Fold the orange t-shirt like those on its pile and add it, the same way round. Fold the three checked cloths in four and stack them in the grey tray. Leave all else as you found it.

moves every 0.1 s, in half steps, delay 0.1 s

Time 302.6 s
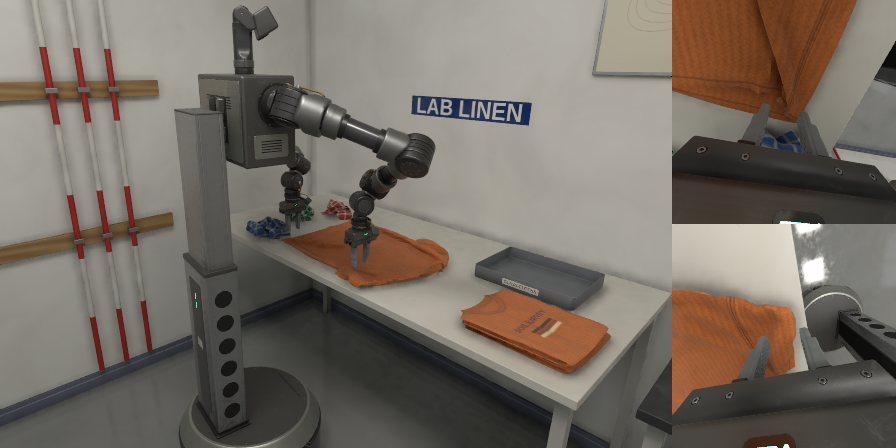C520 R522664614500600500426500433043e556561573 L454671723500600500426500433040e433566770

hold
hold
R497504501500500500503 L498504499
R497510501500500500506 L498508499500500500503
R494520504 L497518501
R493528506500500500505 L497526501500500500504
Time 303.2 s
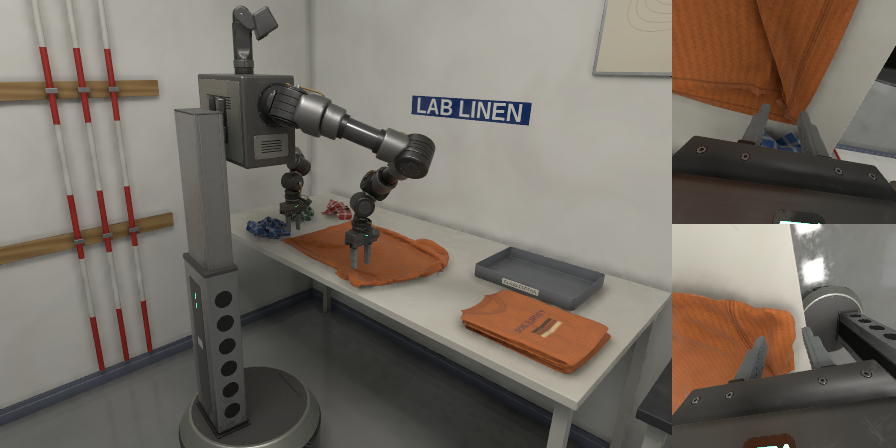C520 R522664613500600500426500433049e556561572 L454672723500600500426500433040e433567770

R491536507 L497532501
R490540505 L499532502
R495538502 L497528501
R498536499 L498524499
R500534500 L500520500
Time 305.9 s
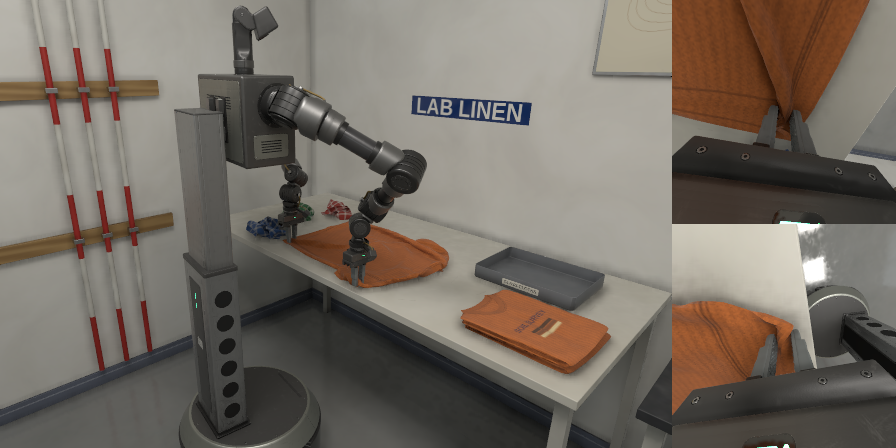C520 R520683614500600500426500433021e551573576 L452684721500600500426500433019e431575766

L495500496
R500500500500500500493 L495500496500500500493
R500500500500500500493 L494500493500500500493
L492500493
hold
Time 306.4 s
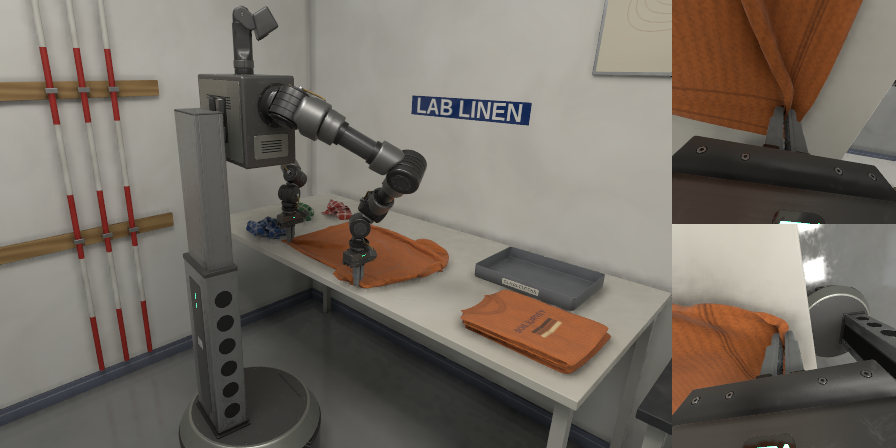C520 R520683615500600500426500433005e551573576 L451684720500600500426500433005e430575766

hold
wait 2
R500494500 L500496500
R501488503 L498494499
R505476504 L497490501
R506466507 L496486501
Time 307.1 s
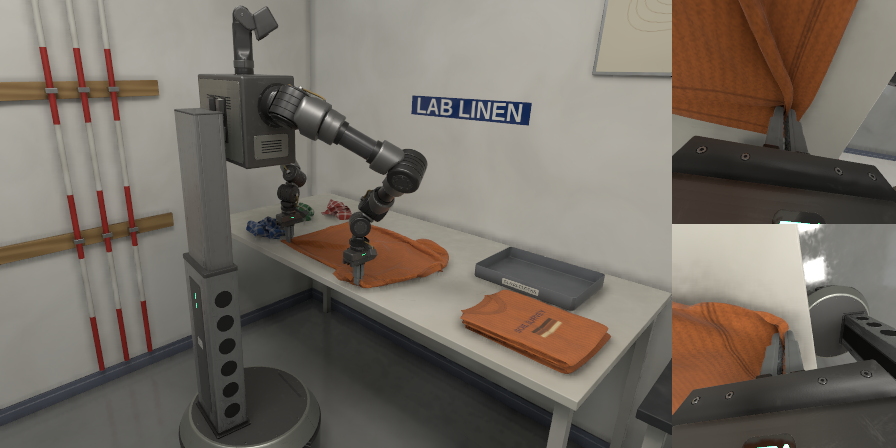C520 R520681615500600500426500433005e551572576 L450683720500600500426500433005e430575766

R510456508 L496480501
R514448509 L494476500
R514444509 L493476502
R514444509 L491476501
R513444511e516460508 L493474502
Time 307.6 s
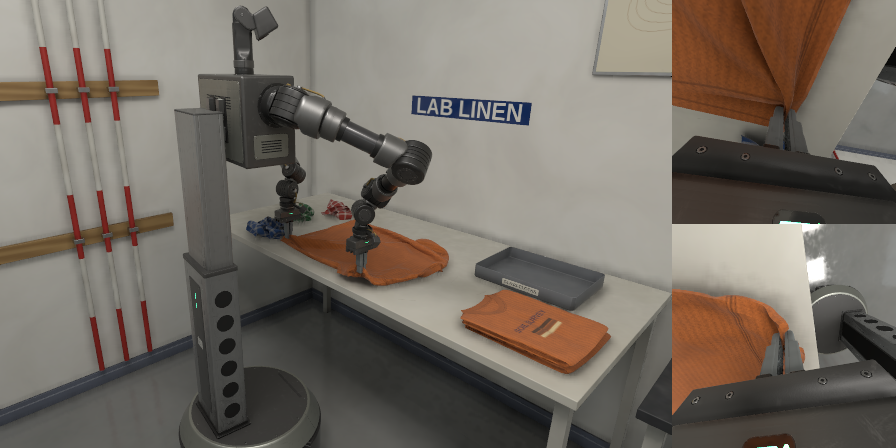C520 R523670617500600500426500433005e554566575 L449678720500600500426500433005e430573768

R514444509e516458508 L494474500
R514442509e516456508 L494474500
R514446509 L491476501
R512450509 L493478502
R510458508 L496482501
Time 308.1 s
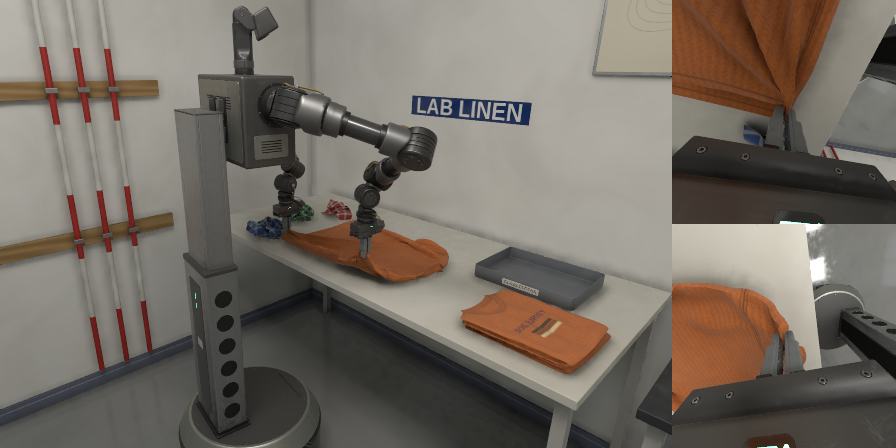C520 R527656619500600500426500433005e558555576 L447672720500600500426500433005e429569771

R507468505 L496488501e506488502
R505480504 L498490499
R502490501
hold
hold
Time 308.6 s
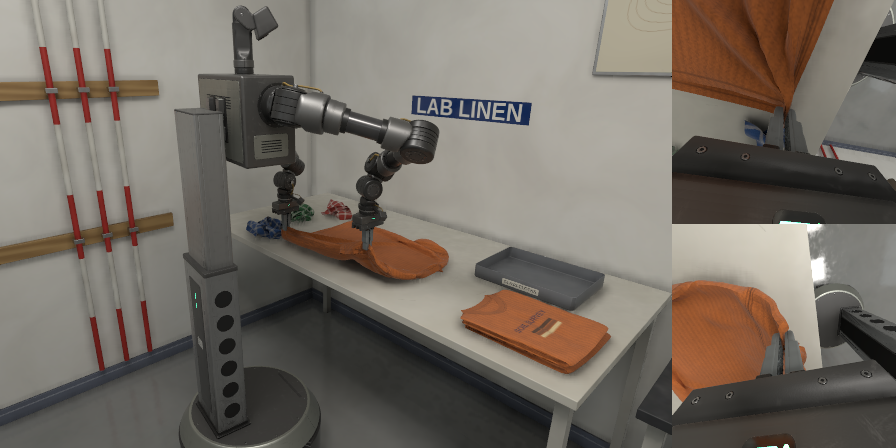C520 R528651620500600500426500433005e559552577 L447670720500600500426500433005e430567771

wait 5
L498506499
L498514499
L498528499
L499540497
L497550497
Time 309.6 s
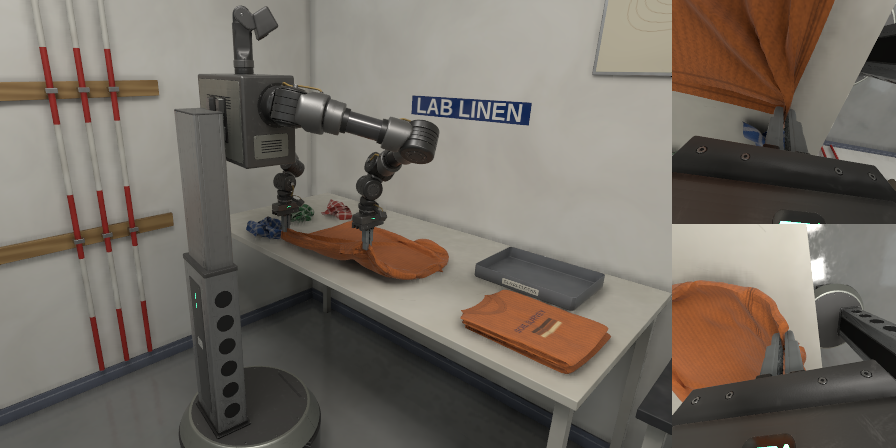C520 R528651620500600500426500433005e559552577 L446673720500600500426500433005e429570770

L497550497
L495540496
L494526493500500500509
L493514491
L491506490500500500520
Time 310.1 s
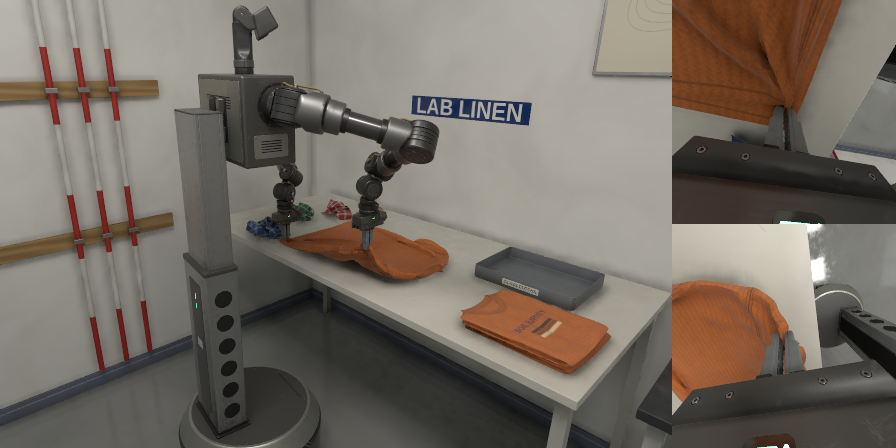C520 R528651620500600500426500433005e559552577 L445682719500600500426500433005e428575767

L488502487
L486500486500500500512
L486500486
L485500488500500500511
L487500489
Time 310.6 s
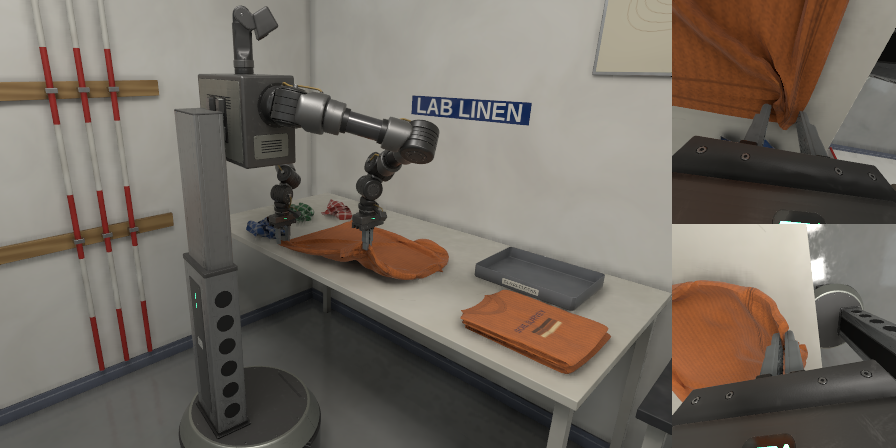C520 R528651620500600500426500433005e559552577 L443683717500600500426500433037e427577766

L491500490500500500504
L496492494
L499482497
L504460499
L508442501
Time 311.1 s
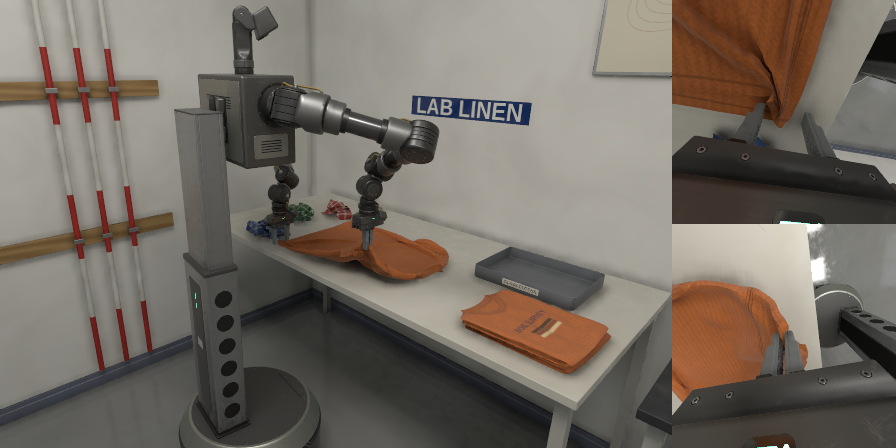C520 R528651620500600500426500433005e559552577 L441682715500600500426500433052e427577766

L515434501498490499500
L517438500496480499497e516460514
L525446501496468499500e519460513
L537450503496464499500
L550452503494462498500
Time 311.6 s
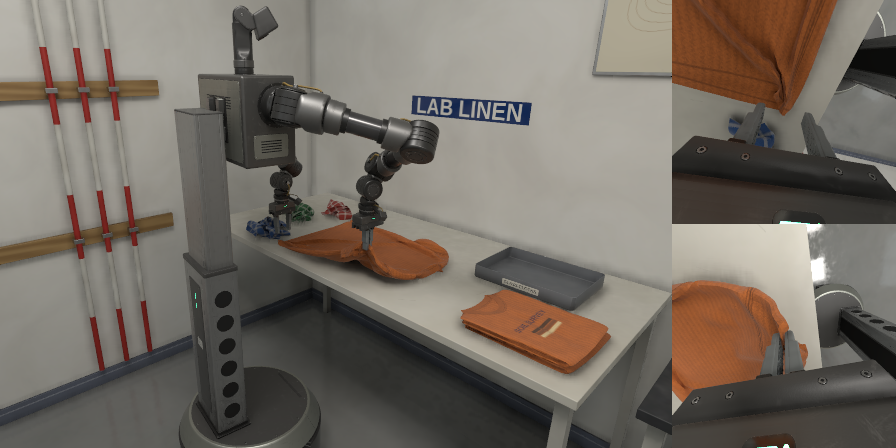C520 R528651620500600500426500433005e559552577 L444668715501600499434499425052e430569770

L559452502494460498497
L570454502494460498500
L573458503494460498500
L574462506497464497500
L566470505496470499500
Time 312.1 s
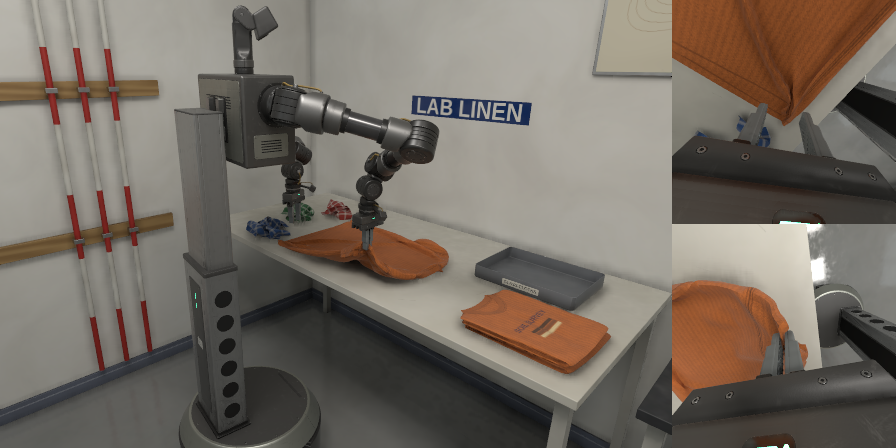C520 R528651620500600500426500433005e559552577 L460656716504600494464496407046e437559771

L552478502498478499500
L533486502498486499500
L516492502
hold
hold
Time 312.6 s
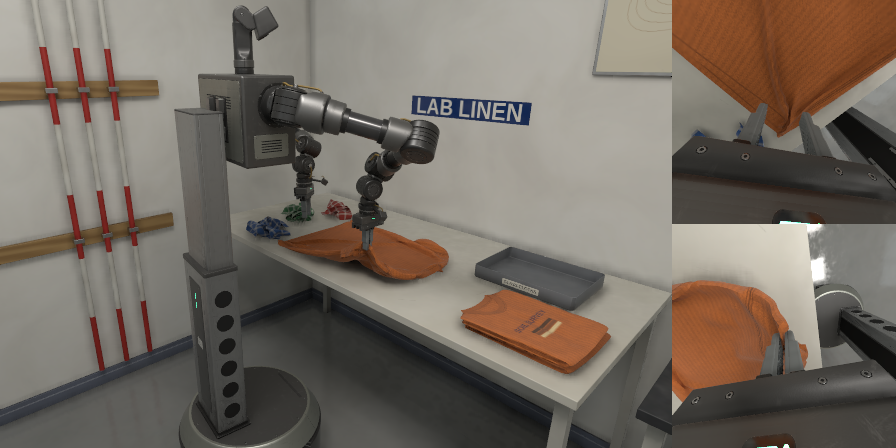C520 R528651620500600500426500433005e559552577 L470652716506600494477495403046e440557770

L500500500
hold
R500500500 L501500503500498500500
L504496508501494498500
L510492519501486496500
L516484531504478495500
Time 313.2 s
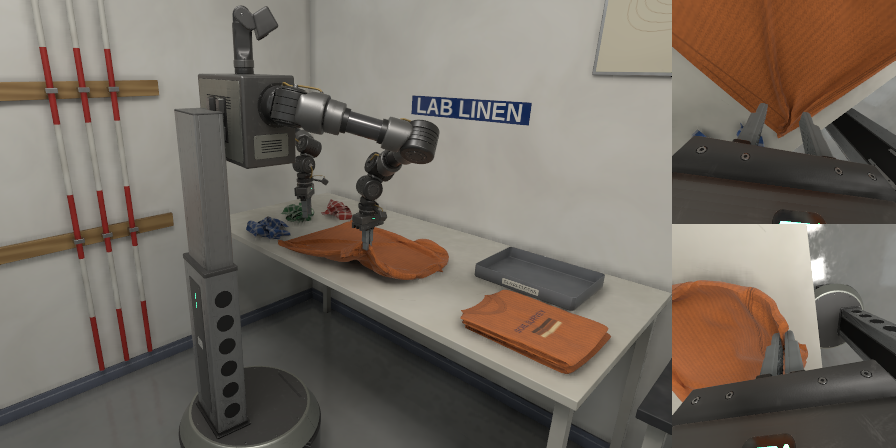C520 R528651620500600500426500433005e559552577 L470652717506600494479495402046e440556770

L522480544507470494500
L528474553507464492500
L532472559508460490500
L533470561508460490500
L531470560508460490500e494470511
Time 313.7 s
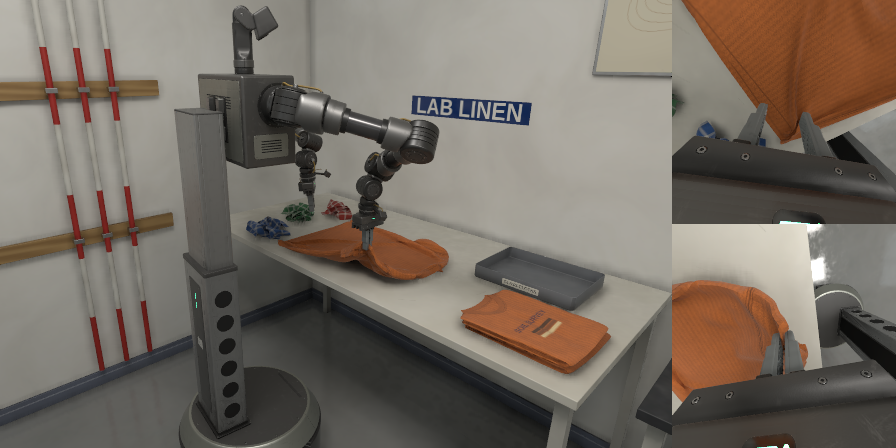C520 R528651620500600500426500433005e559552577 L476647727512599500502500400046e437552773

L531470560507460492500
L531470560507458492500
L531472560506460489500
L531472560508460490500
L530472562508460490500
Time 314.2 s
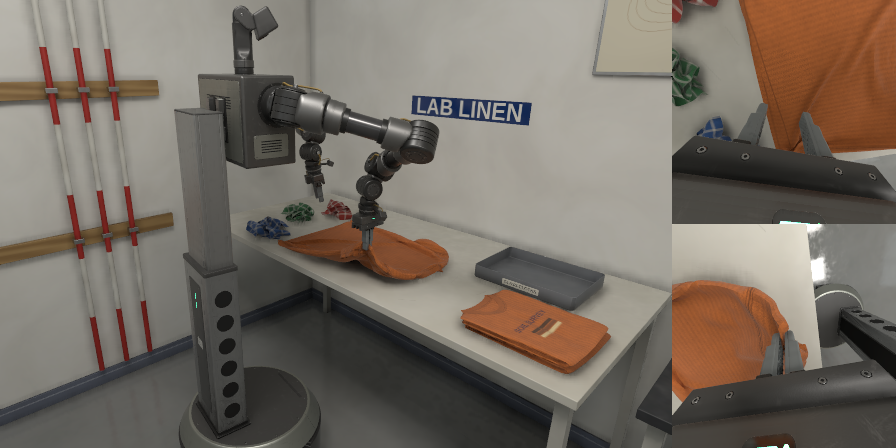C520 R528651620500600500426500433005e559552577 L483640741518598511535504406046e435546775

L531470560508460490500
L529470560508460490500
L529470560507458492500
L529470560507458492500
L529470560508460490500
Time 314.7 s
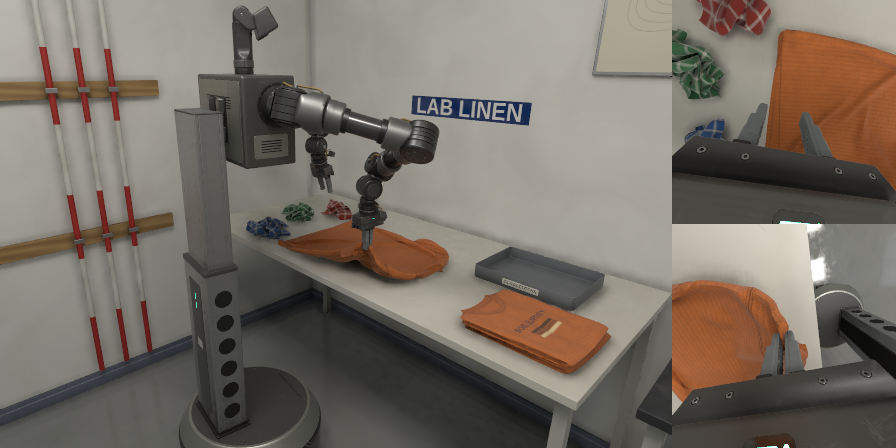C520 R528651620500600500426500433005e559552577 L491634755520595523564505424046e436542776

L527470559508460490500e519466494
L526472558507462492500e524458492
L525472554507464492500
L519480541507472494500
L513486528504480495500
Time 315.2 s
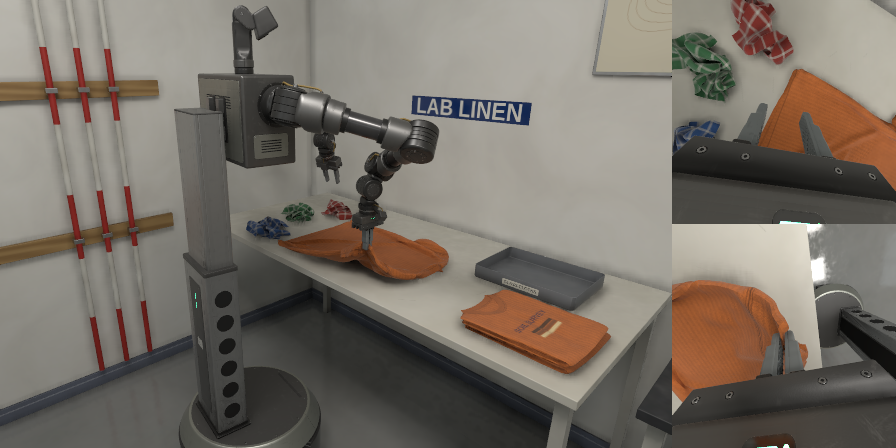C520 R528651620500600500426500433005e559552577 L498626770517592535587503450046e441535774

L506492517
L504496508501496498500
hold
L500498500
hold
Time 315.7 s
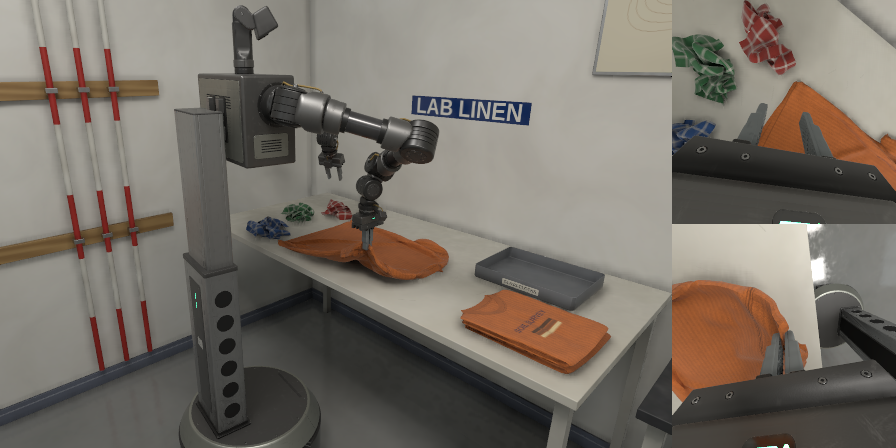C520 R528651620500600500426500433005e559552577 L499625773516591537590502456046e441534774

hold
hold
R500498500 L498504499
Re502502501 L498510499e503508497
Re504504501 L500518500e503518497
Re504508499 L500526500e503526499
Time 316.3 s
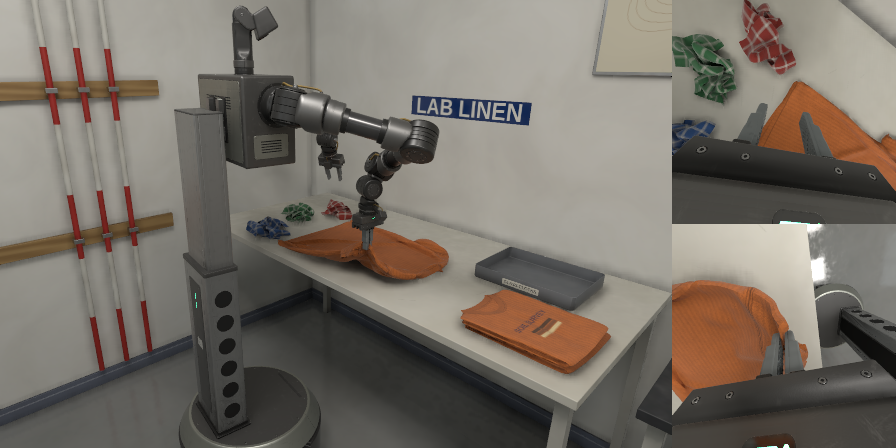C520 R528651620500600500426500433005e559552577 L499626773516591537590502456046e441535774

R500498500e504508499 L500530500e503532499
Re506512500 L500538500e503538499
Re506512502 L500540500e503542499
Re506512500 L500544500e503546499
Re506512500 L500544500e501548498
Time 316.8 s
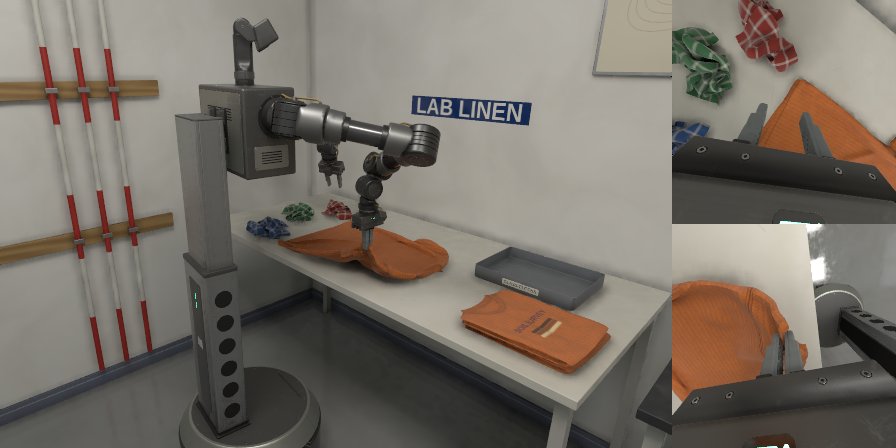C520 R528651620500600500426500433005e561554577 L499635773516591537590502456046e442543774

Re504512499 L500548500e501550498
Re504510501 L500548500e503546499
Re504510501 L498546499e503544499
Re504512501 L498542499e502544501
Re503510499 L500536500e501540498
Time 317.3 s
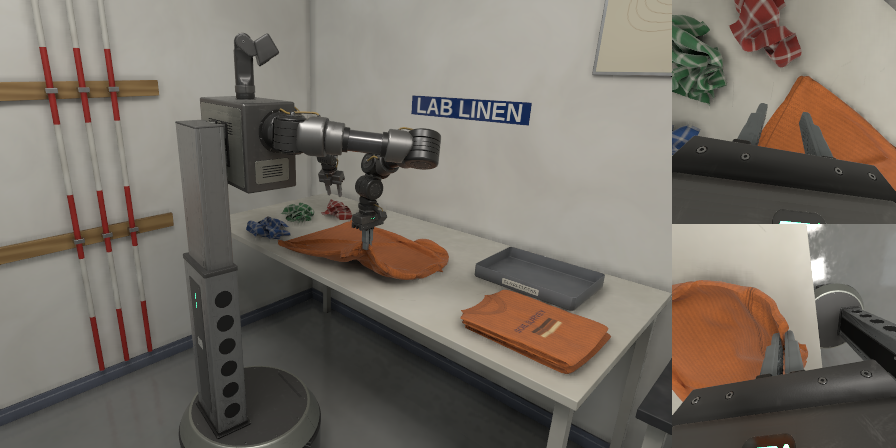C520 R528651620500600500426500433005e562557577 L499646773516591537590502456046e442553773

R500500500 L500530500e501532498
Re500506500 L500526500e501528498
L500520500e501520498
Le501514498
L500504500
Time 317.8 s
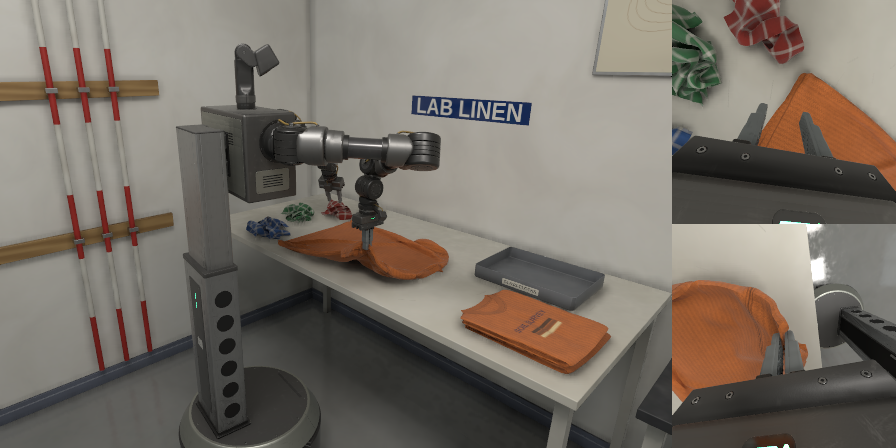C520 R528651620500600500426500433005e562559576 L499652773516591537590502456046e441561774

hold
hold
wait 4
R499500502 B500500499
L501500498 B500500497
R501500504 L506500496 B500500495
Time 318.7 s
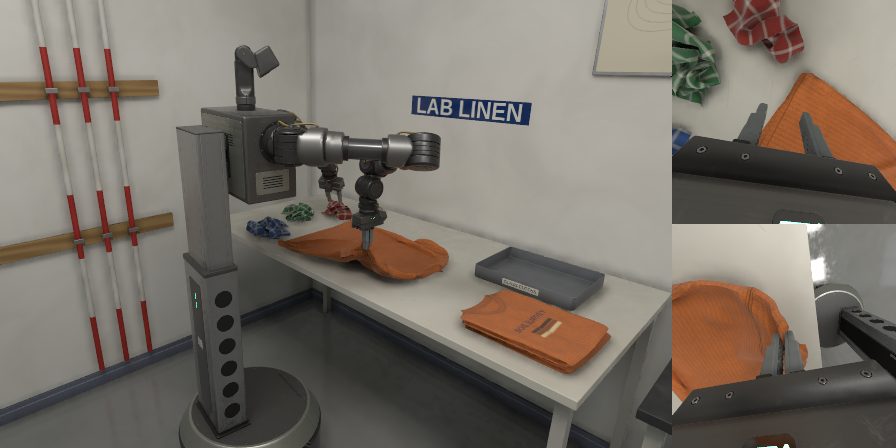C520 R528651620500600500426500433005e562559576 L500652773516591537590502456046e441562774

R501500504500498500500 L508500495500502500500 B500500493
R502500507 L511500493 B500500491
R501500509500496500500 L509500493 B500500489
R500500513 L509500493500502500500 B500500488
R501500515500496500500 L508500495 B500500487
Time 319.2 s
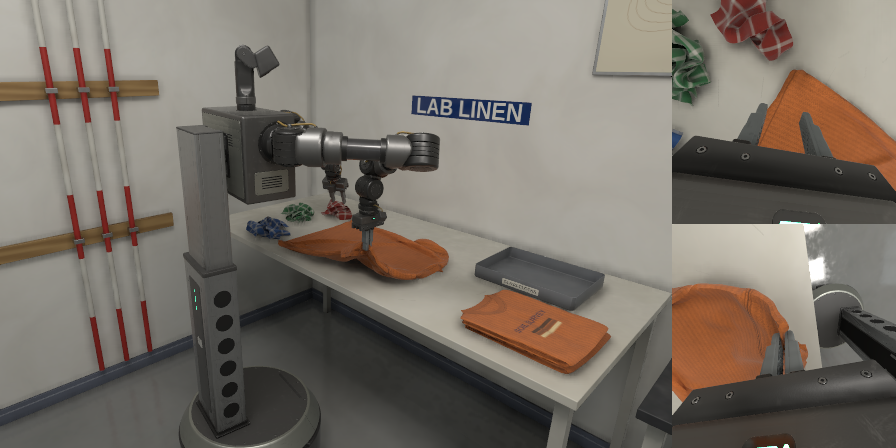C520 R528651618500600500425500434005e560559574 L506652769518591537588502453046e448562771

R501500520500496500500 L506500496 B500500486
R503500522500494500500 L506500496500502500500 B500500484
R502500524501494498500 L507500494 B500500482
R502500524501492498500 L508500495 B500500481
R501500526500492500500 L508500495500502500500 B500500480
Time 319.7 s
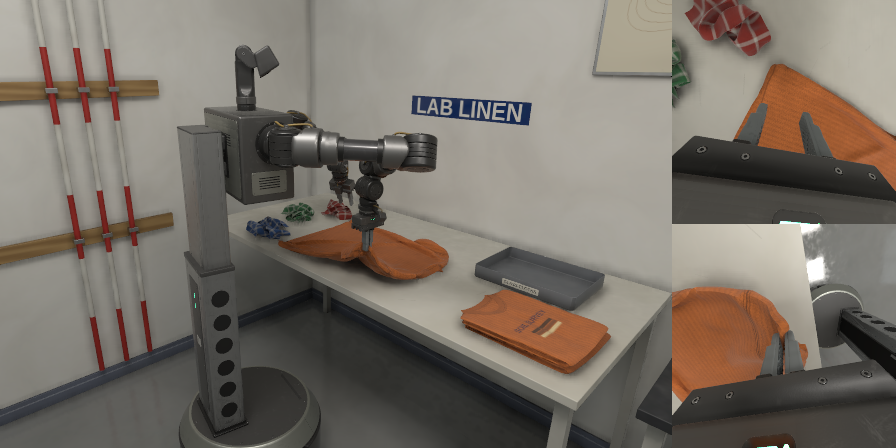C520 R527651617500600500424500435005e558559571 L515652763520591535584502446046e458562768

R502500530500492500500 L507500494 B500500479
R503500533500492500500 L507500494 B500500477
R502500535500492500500 L504500495 B500500477
R501500537502490501500 L503500497 B500500476
R503498539502490501500 L503500497 B500500475
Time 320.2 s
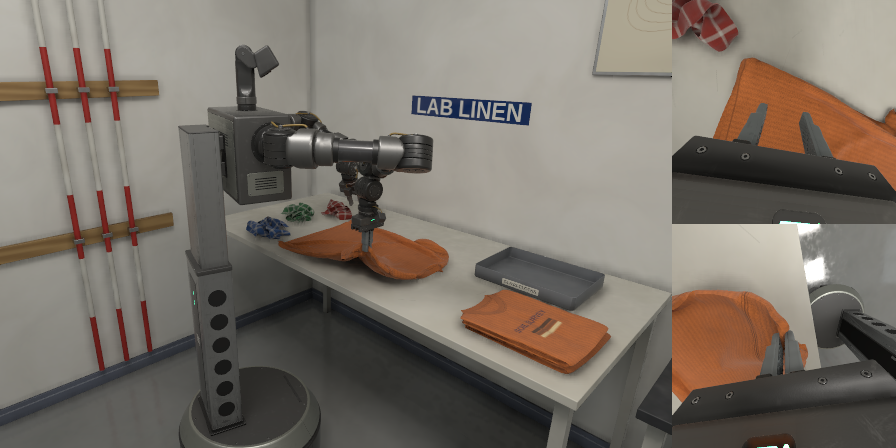C520 R527651616500600500423500436005e555559568 L526653754523591533580502440046e467562764

R503498539500490500500 L503500497500502500500 B500500474
R505500540500490500500 L503498497 B500500475
R504500542500490500500 B500500474
R503500544500488500500 B500500474
R503498544500488500500e503490550 L501500498 B500500474
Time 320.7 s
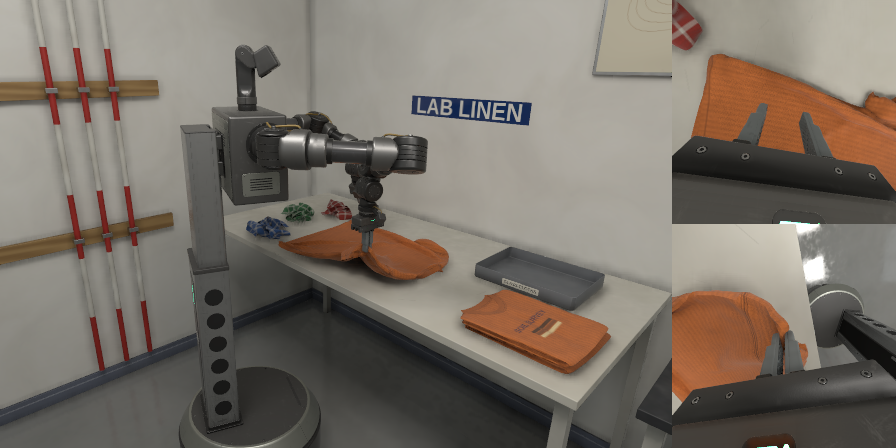C520 R527651615500600500423500437005e549559564 L538652742526591531573502432046e482562757

R503500544500488500500e503492544 B500500474
R503498544500490500500 B500500474
R503500544500490500500 B500500474
R503498544501488498500 B500500475
R503500544501488498500 L497500501 B500500475
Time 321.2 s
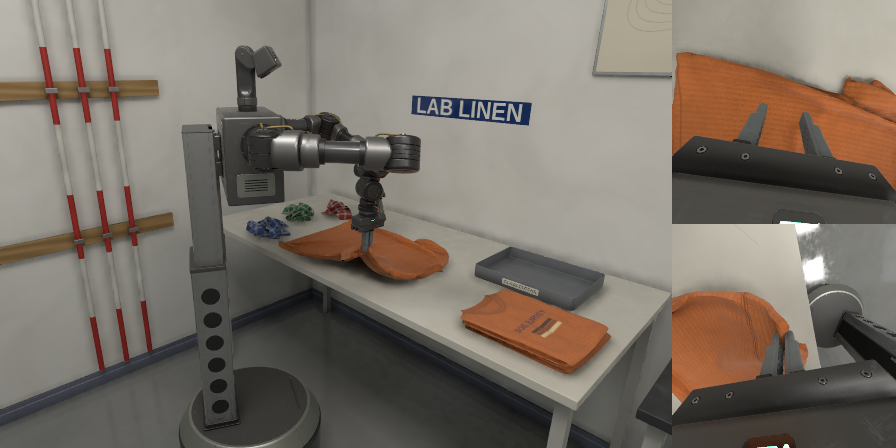C520 R527651615500600500423500436005e545558563 L547652731529591529567502426046e491562752

R503500544502488501500 B500500476
R504500542500490500500 L497500503 B500500477
R505500540500490500500 L497500503 B500500478
R503498539500490500500 L496500505 B500500479
R503498539500490500500 L496500505500498500500 B500500479
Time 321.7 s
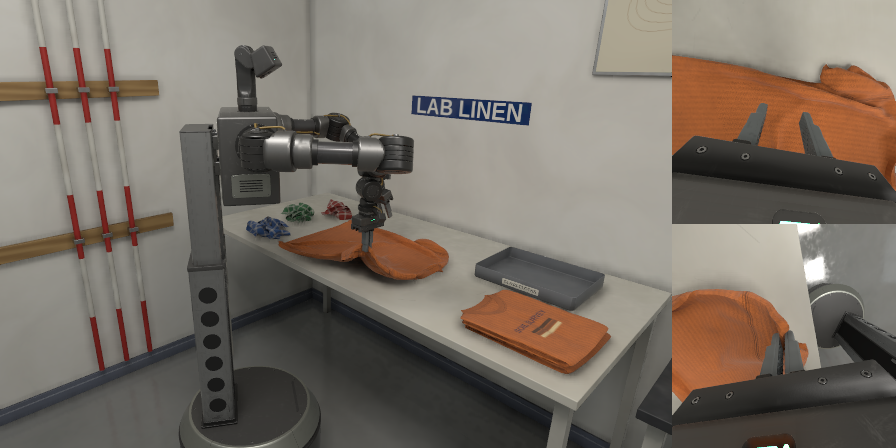C520 R527651616500600500423500436005e539559562 L555653719531591526560502420046e503562745

R501500537500490500500 L496498505 B500500481
R502500535501492498500 L496498505 B500500482
R501500532500492500500 L495500507 B500500484
R502498530500492500500 L495500507500498500500 B500500485
R502500529500492500500 L495500507 B500500487
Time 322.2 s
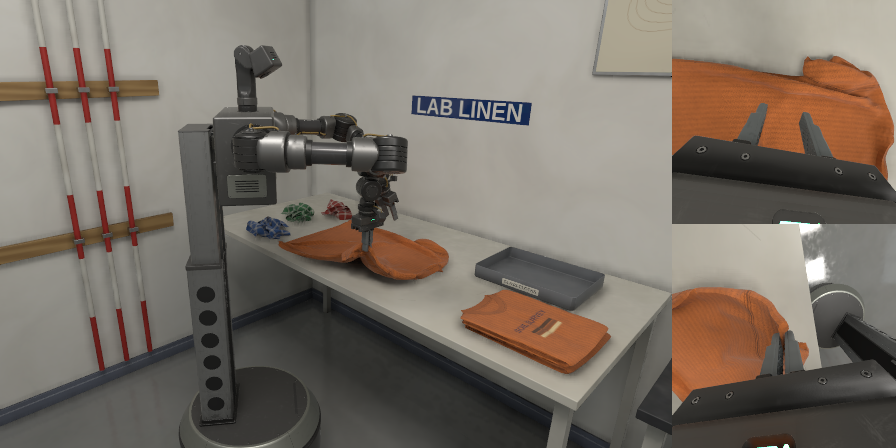C520 R527651617500600500424500435005e535559563 L560652711533591524556502417046e509562740

R503500527500494500500 L495500507 B500500488
R502500524500494500500 L495500507500498500500 B500500490
R501500520500494500500 L495500509 B500500491
R500500517 L495500509 B500500493
R501500515502496501500 L495500509500498500500 B500500495
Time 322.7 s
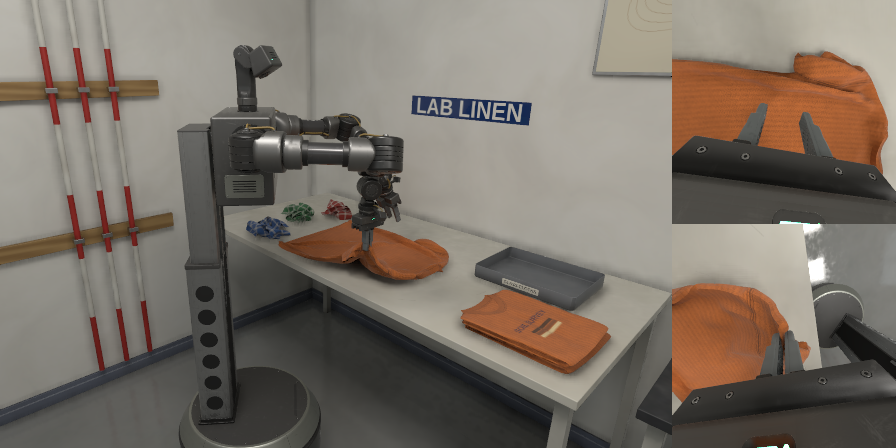C520 R528651619500600500425500434005e533559564 L562653708533591523554502416046e512562738

R500498513 L495500509 B500500497
R499498508500498500500 L494500511
R497500503 L495498509500498500500 B501500499
R495500502 L497498508 B502500499
R491500501 B504500497
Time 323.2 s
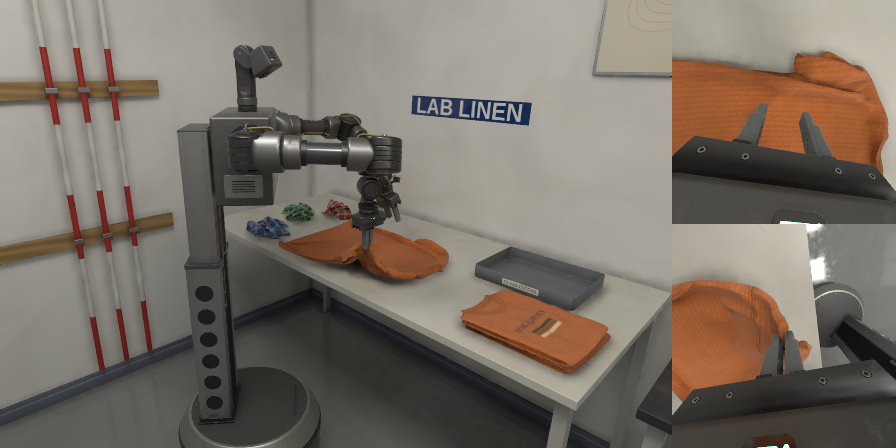C520 R527651620500600500425500433005e533559565 L562653708533591523554502416046e512562739

R486500503500498500500 L503500499 B506500496
R484500503e501494509 L502500494 B509500495
R479500505 L503502492502502501500 B510500494
R476500506500498500500 L505502493 B512500493
R471500509 L505500493 B513500491
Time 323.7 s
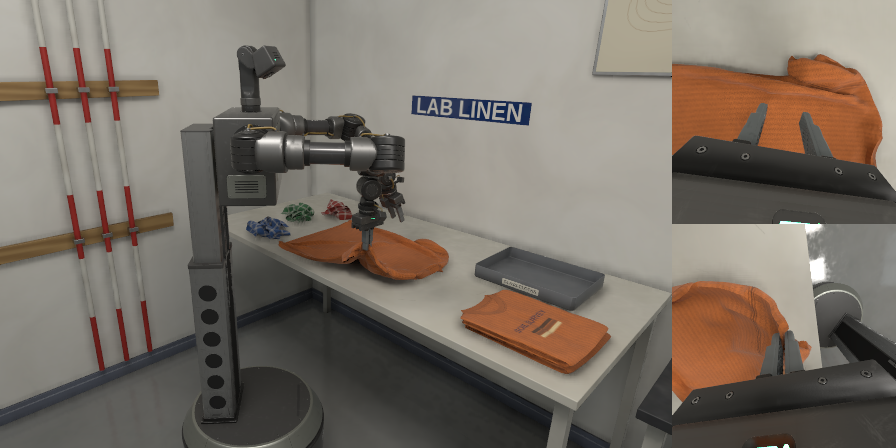C520 R527651619500600500425500434005e536559565 L567653706533591523552503415046e520562737

R468500507500496500500 L502498494 B515500491
R468500507 L502500494500502500500 B515500490
R464500510500496500500 L501500496 B516500490
R465500513500496500500 L501500496 B516500489
R463500514 L501500498 B517500489
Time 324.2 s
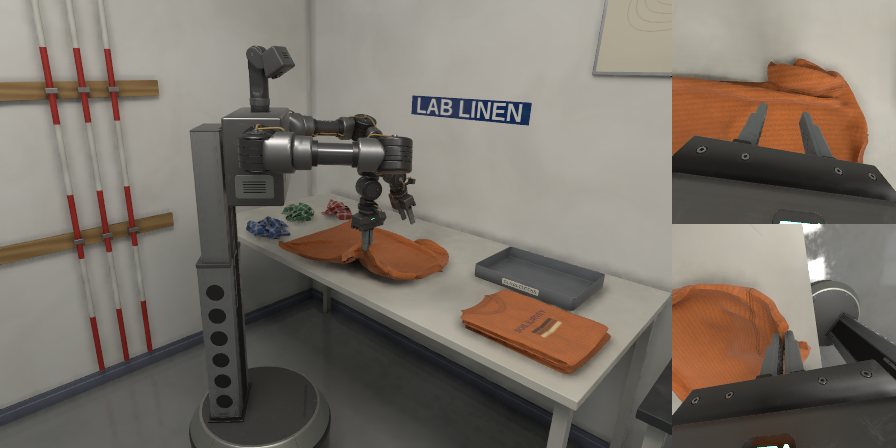C520 R527651618500600500425500434005e542560565 L578652700534591522549503413046e531562733

R463500514500496500500 L501500498 B518500489
R463500514500494500500 B517500489
R465500515 B517500489
R465498515500496500500 B516500490
R467498515500496500500 L497498501 B515500491
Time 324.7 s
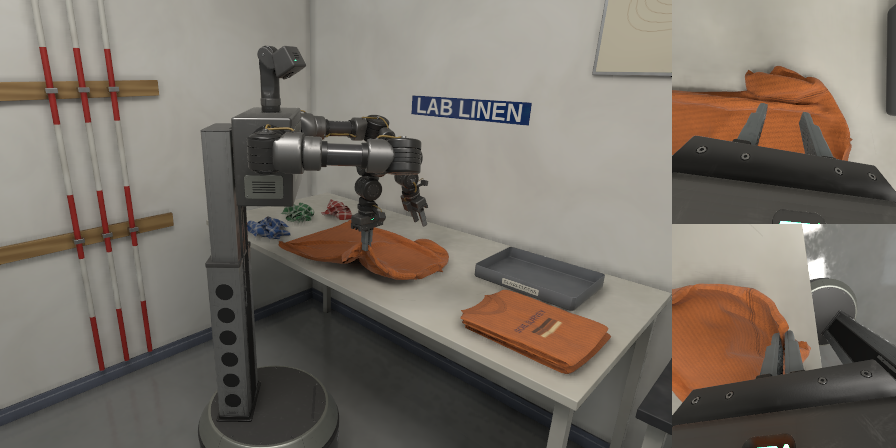C520 R527651618500600500424500435005e548561567 L590653694535591521545503411046e544562728

R469500514499494502500 B514500491
R472500513 L497498503 B513500492
R477500511500496500500 L499500504 B511500493
R479498510 L498500506500498500500 B509500494
R481498510500496500500 L496500505 B507500495
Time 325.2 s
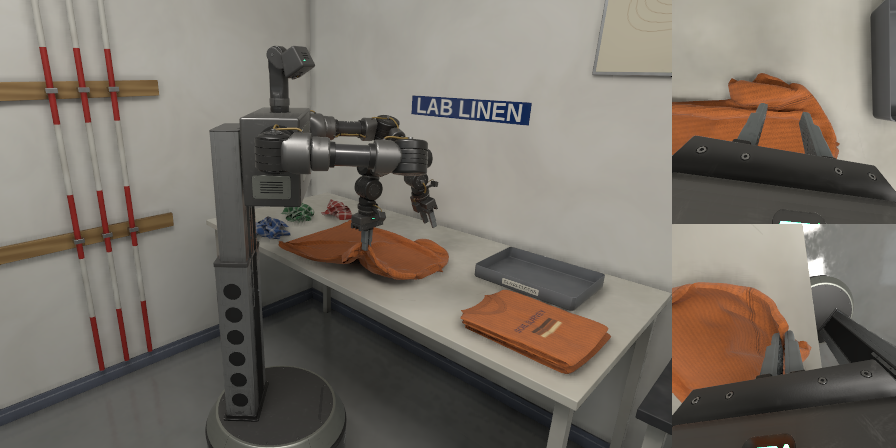C520 R527651619500600500425500434005e552561569 L597653690536591520543503410046e551562726

R486498508 L495498507 B506500497
R491500507 L495498507 B504500498
R496500505500498500500 L497498508
R499500504 L498500506500498500500
R499500504 L495498507
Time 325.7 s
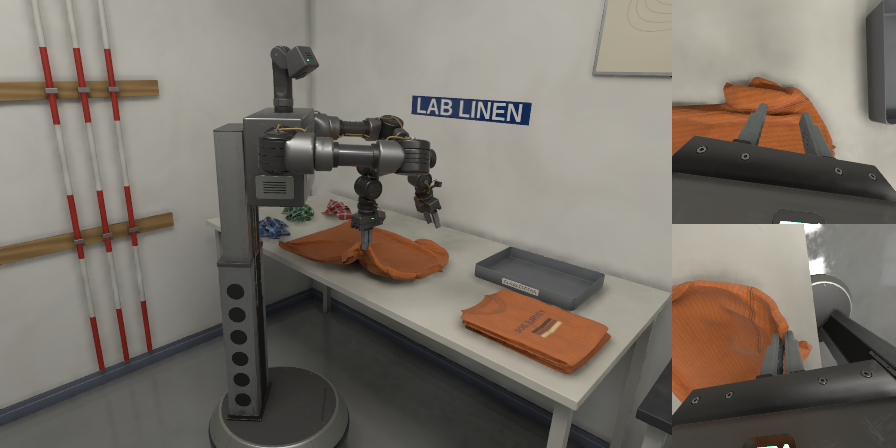C520 R527651620500600500425500433005e554562571 L600653690536591519543503410046e555562726

hold
L499500502
hold
hold
hold
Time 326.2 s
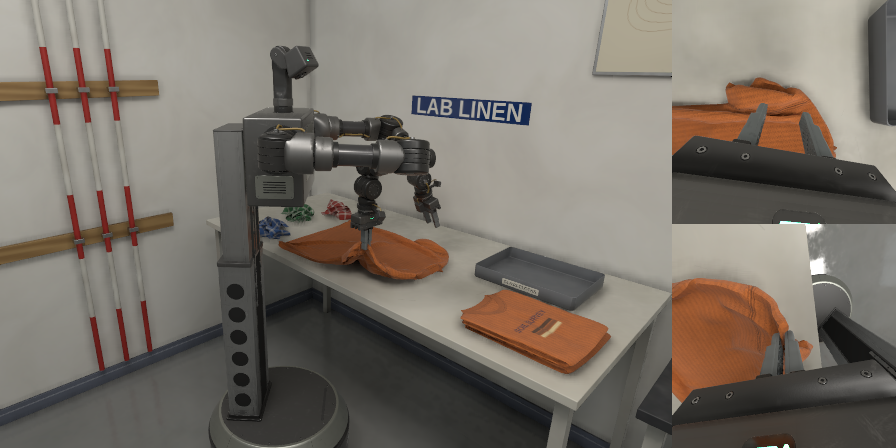C520 R527651620500600500426500433005e553562571 L599652691535591520543503410046e554562727

hold
L501502504500504500500
L504506508501508503497
L508512518502518505500
L512518526502524507500
L515524535501534509500
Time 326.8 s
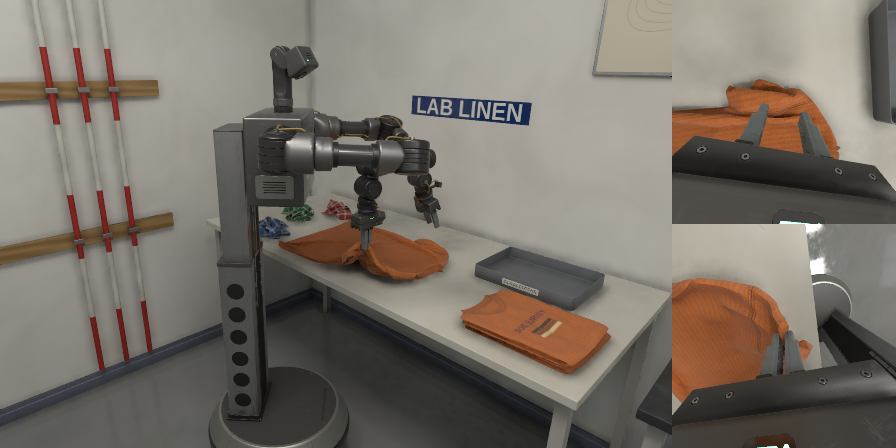C520 R527651620500600500426500433005e553562571 L600653692535592519539504408043e554563728

L516526538500538511500
L518526543502540511500
L518528543502540511500
L519528541502540511497
L517528540502540511500
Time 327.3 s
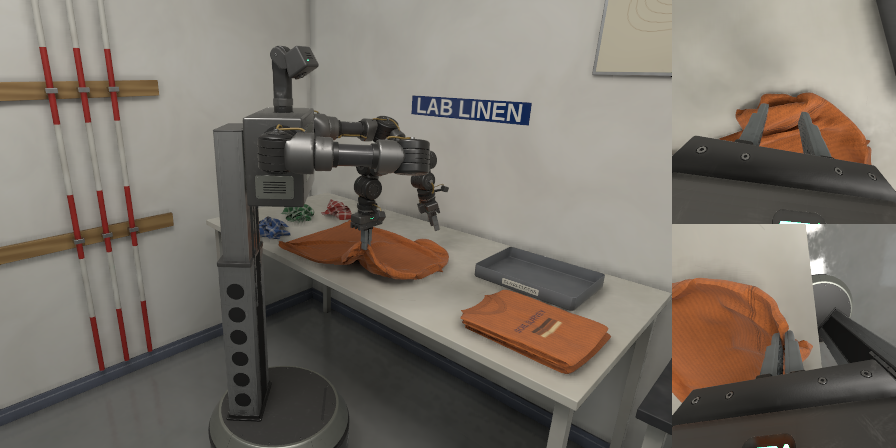C520 R527651620500600500426500433005e553562571 L604660701531594511510508401043e550565736

L516526538503538510500
L513522535501532509500
L511514523500524506500
L505510515501516504500
L502504505
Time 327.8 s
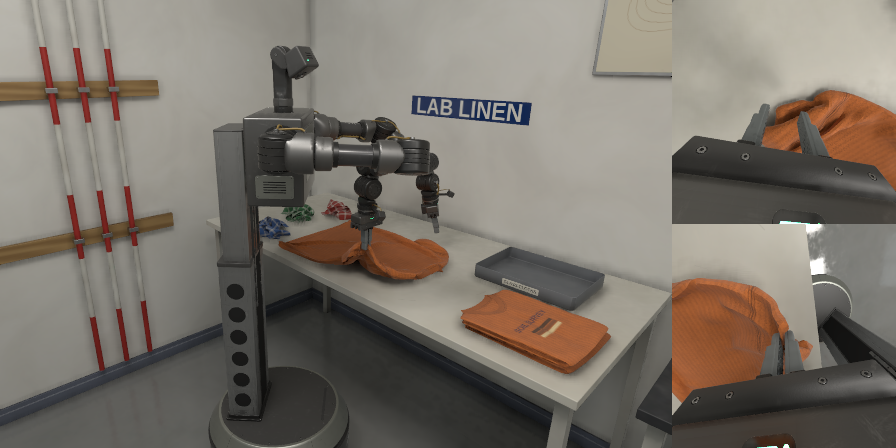C520 R527651620500600500426500433005e553562571 L608666710525597503480509402040e549566739

hold
hold
hold
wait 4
L500500500500504500500
L498502499502508501500
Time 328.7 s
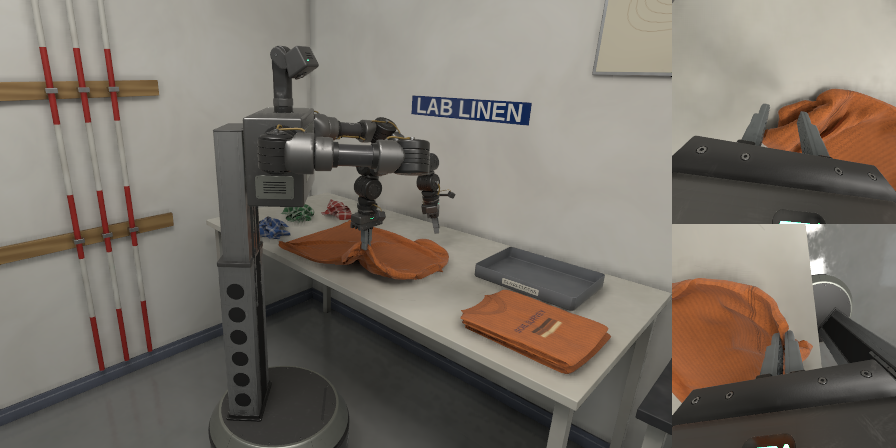C520 R527651620500600500426500433005e553562571 L608666710525597503478509403040e549566739

L498506499501514503500
L499508497501522504500
L498512499501530504500
L496514499501536504500
L496518499501538504500
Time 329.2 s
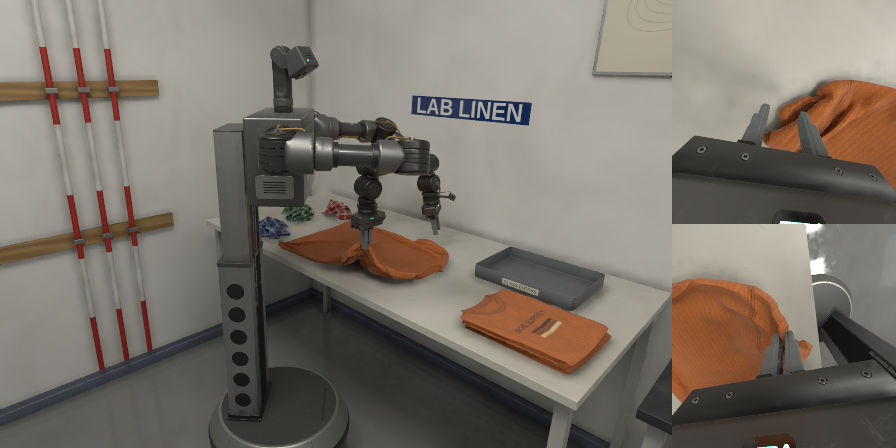C520 R527651620500600500426500433005e553562571 L608668710522598500459509409040e549567738

L496518499502540507500
L496518499502540507500
L497518497502542505500
L496520499501540504500
L496522501501540504500
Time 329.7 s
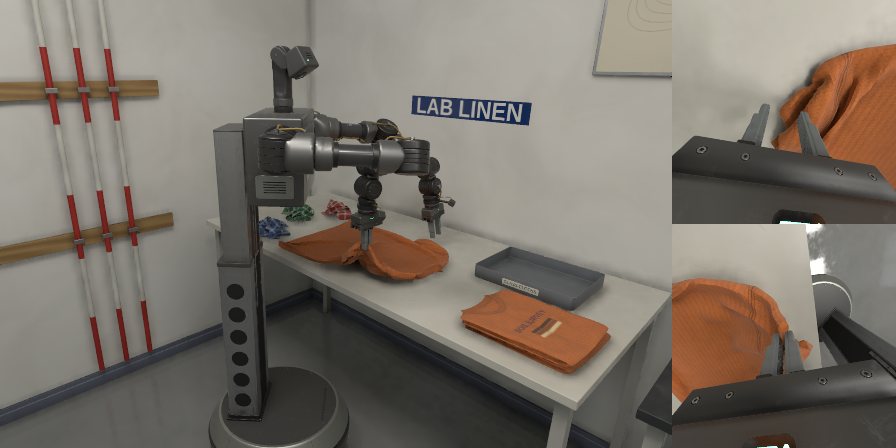C520 R527651620500600500426500433005e553562571 L607673709516598494431507428040e550568736

L498522499501536504500
L498522499501530504500
L499522497501518503500
L498524499
L500526500
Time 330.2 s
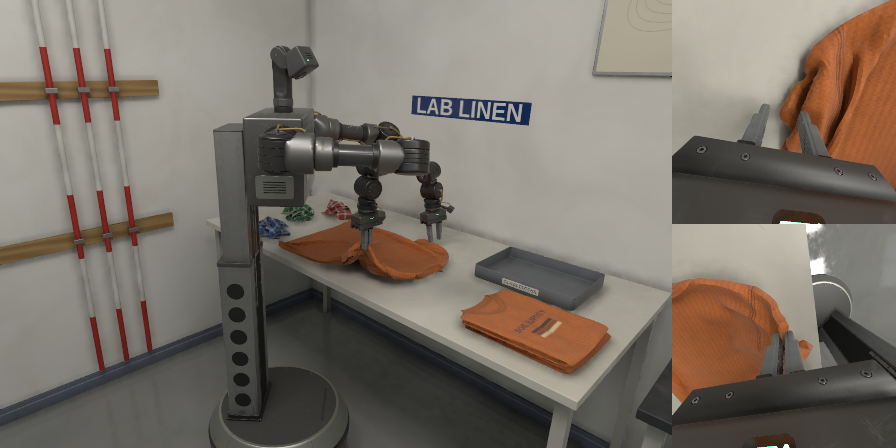C520 R527651620500600500426500433005e553562571 L607678709512599492417505444040e551571732

L499526502
L500524500
L498520499
L500514500
L498510499
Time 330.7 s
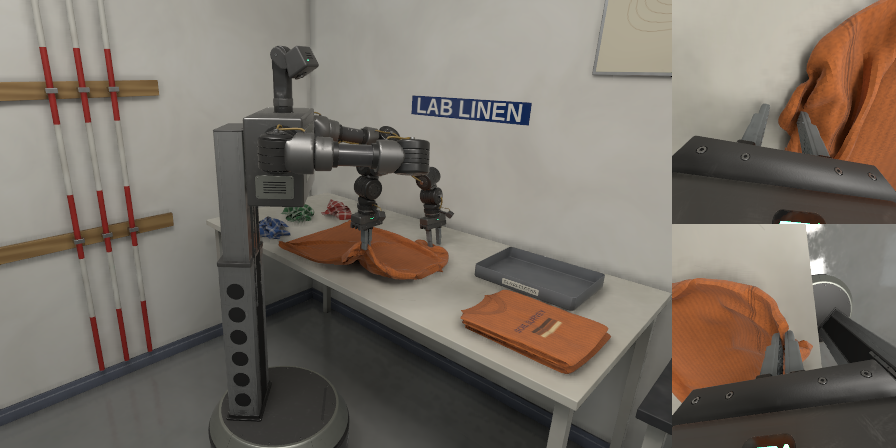C520 R527651620500600500426500433005e553562571 L607683710512599492418506444040e551575730

hold
hold
hold
L500506500500500500492
L498506499
L497506497500500500486
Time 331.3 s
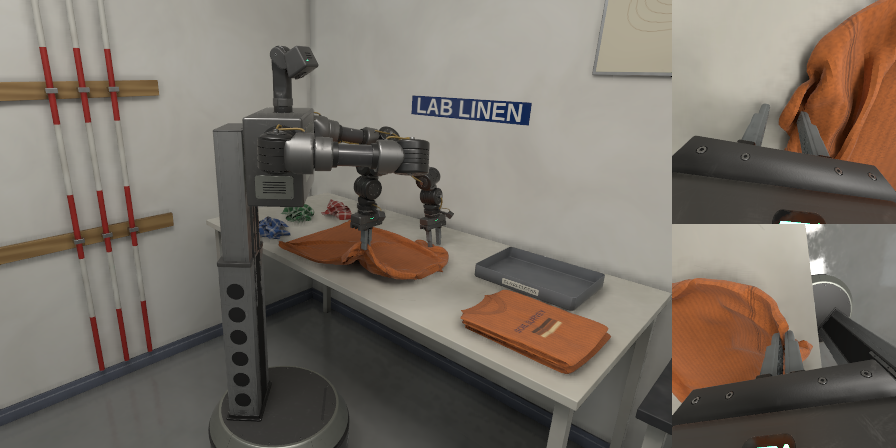C520 R527651620500600500426500433005e553562571 L607683709512599492418505444038e551575730

L495506496
L496506499500500500494
L496506499
L496506499500500500494
L494506498
